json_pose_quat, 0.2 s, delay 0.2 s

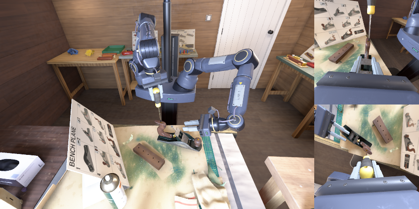R 483 46 291, -4 7 -100, 55 -83 -9, 32. L 498 197 136, -10 -92 -37, -99 10 0, 30. Base. Camera 1038 204 670, -77 -22 -59, -24 97 -5
{"right": {"position": [0.483, 0.046, 0.291], "rotation": [0.042, -0.957, -0.285, 0.010], "gripper": 0.032}, "left": {"position": [0.498, 0.197, 0.136], "rotation": [0.416, 0.556, -0.615, 0.374], "gripper": 0.030}, "base": [0.000, 0.000, 0.000]}

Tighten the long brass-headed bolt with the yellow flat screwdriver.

{"right": {"position": [0.486, 0.047, 0.291], "rotation": [0.037, -0.963, -0.268, 0.008], "gripper": 0.000}, "left": {"position": [0.499, 0.197, 0.136]}}
